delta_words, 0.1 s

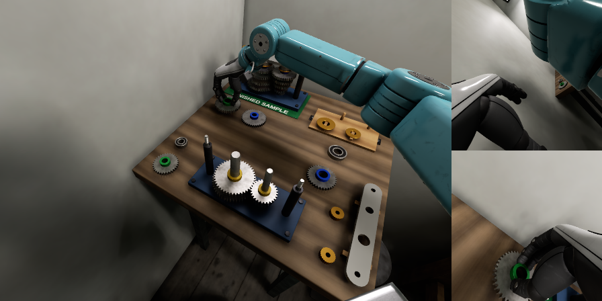R 6 386 530, 0 100 0, -77 0 63, 23, tips 15 27 124, 24 64 125, 7 65 125. L -360 227 -131, 10 88 47, -20 48 -85, 96, tips 15 12 123, 21 -106 124, 4 -106 125. Base. Head -16 50. Camera 433, 0 76 65, 100 0 0

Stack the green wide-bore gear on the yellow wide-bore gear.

R right 2 up 32 near 41 ccw 7 close 15t502521494i498490497m499489496 L right 0 B500500500
